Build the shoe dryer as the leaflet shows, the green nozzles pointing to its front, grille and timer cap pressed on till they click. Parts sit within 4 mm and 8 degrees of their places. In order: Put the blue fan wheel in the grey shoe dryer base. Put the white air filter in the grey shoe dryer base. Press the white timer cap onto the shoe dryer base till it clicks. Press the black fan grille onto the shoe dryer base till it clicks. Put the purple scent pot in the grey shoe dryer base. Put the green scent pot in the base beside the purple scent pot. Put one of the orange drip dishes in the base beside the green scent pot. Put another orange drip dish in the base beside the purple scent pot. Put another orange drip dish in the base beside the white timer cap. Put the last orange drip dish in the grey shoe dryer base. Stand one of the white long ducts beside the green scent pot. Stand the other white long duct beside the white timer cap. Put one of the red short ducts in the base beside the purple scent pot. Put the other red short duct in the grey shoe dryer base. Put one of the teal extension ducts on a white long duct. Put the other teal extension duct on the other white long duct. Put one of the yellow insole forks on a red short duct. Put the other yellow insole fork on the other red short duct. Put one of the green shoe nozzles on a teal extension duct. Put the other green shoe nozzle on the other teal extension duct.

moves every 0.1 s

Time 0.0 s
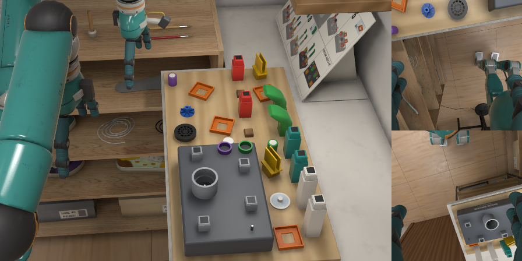C544 R449669418501600501514499599126t500425646i512574647m488574647e440638349 L467695505499600500486500401126t500575645i512426647m488426647e403655538

hold
R499496500e508505503 L499496500e503502504
R498488500500500499500e518509508 L499488500500500499500e507503510
R498480501e518504511 L499480501e510499513
R498475501500500499500e507491509 L499475501500500499500e512495512
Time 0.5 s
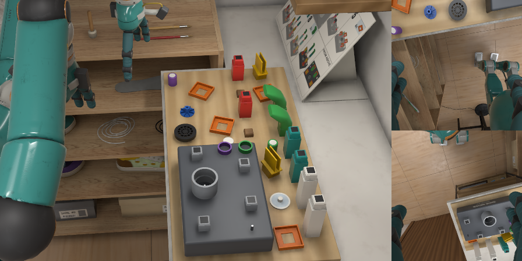C544 R448662418502600501514499599126t500425646i512574647m488574647e445640352 L467688505501600500485500401126t500575645i512426647m488426647e405655541

R499475500e498482505 L499475500e514494510
R500480500e496481501 L500479499e517496509
R503488500500500501500e497483498 L502487500500500501500e518499510
R505498499500500502500 L503498500500500502500e516505507
L502503500e510507503
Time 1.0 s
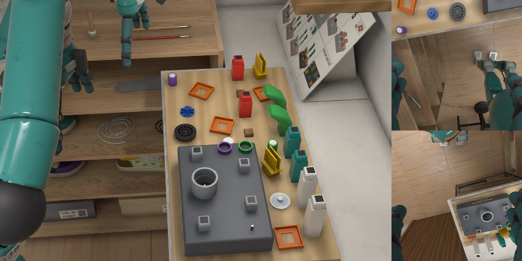C544 R449655418500600501514499599126t500425646i512574647m488574647e443632352 L467681505499600500486500401126t500575645i512426647m488426647e414654546

Le504505500
hold
hold
R491499502e494492498 L500495500t500496500i500504500m500504500e498494498
R483500503e488486495 L500492499t500488500i500512500m500512500e497491496
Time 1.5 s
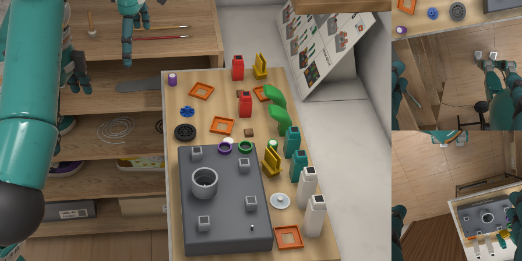C544 R447655418501600501514499599126t500425646i512574647m488574647e443632352 L467680505499600500486500401126t500573646i512429647m488429647e414654546

R476500503e483481494 L499493499t500488500i500512500m500512500e498493497
R473500503e485484496 Lt500490500i500511500m500511500e500498499
R471499504e488488499 Lt500493500i500511500m500511500
R473500504 Lt500494500i500511500m500511500
R476499503 Lt500495500i500511500m500511500
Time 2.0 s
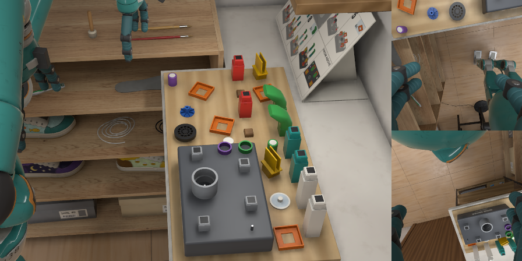C544 R432655421501600501514499599126t500425646i512574647m488574647e436624351 L467679504499600500486500401093t500558646i512448647m488448647e414653545

R480499502 Lt500494500i500511500m500511500
R489500501 Lt500493500i500511500m500511500
Lt500492500i500511500m500511500
Lt500491500i500512500m500512500
Lt500491500i500512500m500512500
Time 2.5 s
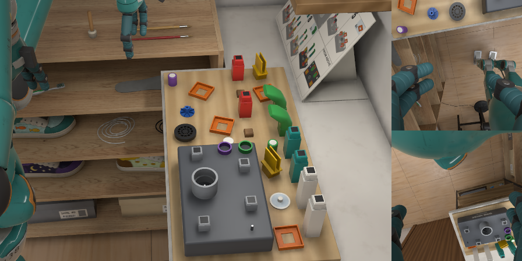C544 R428655421501600501514499599126t500425646i512574647m488574647e435623351 L467678504499600500486500401065t500547646i512464647m488464647e414653545

Lt500491500i500512500m500512500
L500500500t500491500i500513500m500513500
L501501500t500489500i500507500m500507500
L502503501t500488500i500506500m500506500e498498500
L503505503501499500500t500487500i500504500m500504500e497497500
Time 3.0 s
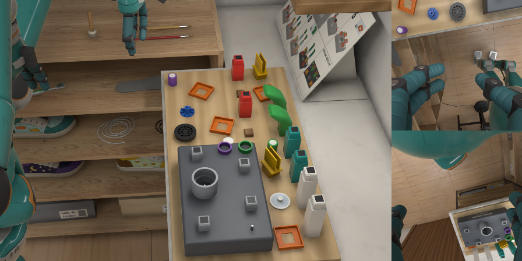C544 R428655421501600501514499599126t500425646i512574647m488574647e435623351 L468679505499600500486500401036t500531646i512478647m488478647e414652545

L504508504501498500500t500493499i500502499m500502499e496498500
L504511505501498500500t500490497i500509498m500509498e496499500
L505512506501498500500t500495500i500501500m500501500e494499501
L505514508501498499500t500491497i500506498m500506498e493498501
L505516509501497499500t500500501i500497501m500497501e492499501
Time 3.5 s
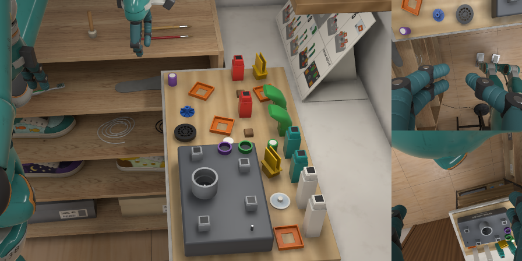C544 R428655421501600501514499599126t500425646i512574647m488574647e435623351 L470686508500600502490502401018t500519644i512484646m488484646e411652545

L504517510500497500500t500501501e491499501
L503519512500497500500e491500502
L502518512500497499500e490501503
L500518511499497500500e490502502
L500518510499498500500e491503502
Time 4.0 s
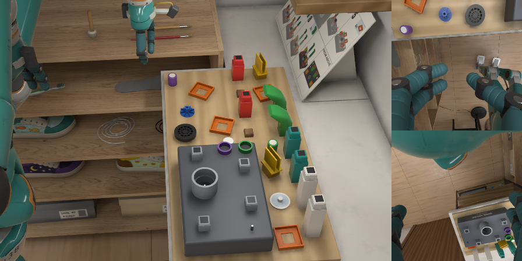C544 R428655421501600501514499599126t500425646i512574647m488574647e435623351 L471696515499600501496501400024t500521646i512480647m488480647e406652546

L500516509499498500500e492503502
L499513508e493502502
L498512506499499500500e494502502
L499508504499499499500e495502501
L500505502
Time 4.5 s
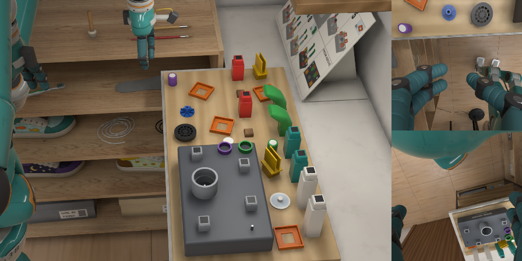C544 R428655421501600501514499599126t500425646i512574647m488574647e435623351 L471703518500600500498500400024t500521646i512480647m488480647e402653547

R500500500 L500502501
hold
hold
hold
B508503500
B522507500
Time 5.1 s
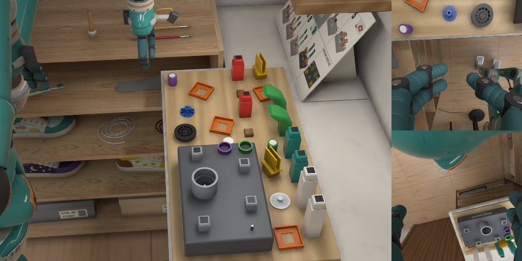C544 R429654421501600501514499599126t500425646i512574647m488574647e436623351 L472702518501600500498500400024t500521646i512480647m488480647e403653548

B536512500
B545516500
B547517500
B542514501
B531510501
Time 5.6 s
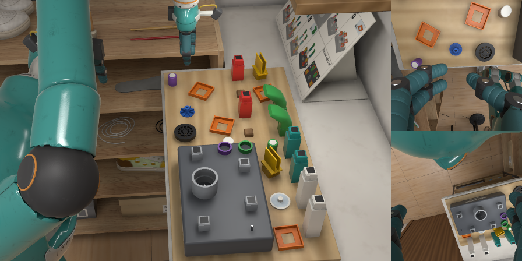C544 R456655426500600501514499599126t500425646i512574647m488574647e459623356 L498703524500600500498500400024t500521646i512480647m488480647e427653552

B515505500
hold
hold
hold
hold
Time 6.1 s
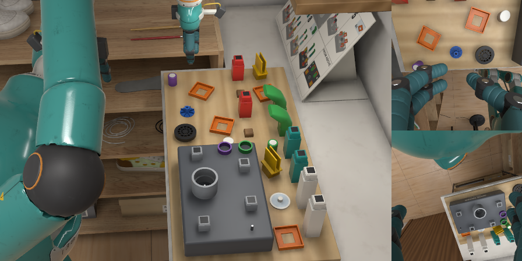C544 R456655426501600501514499599126t500425646i512574647m488574647e463623357 L498703523500600500498500400024t500521646i512480647m488480647e430653553

hold
hold
hold
hold
hold
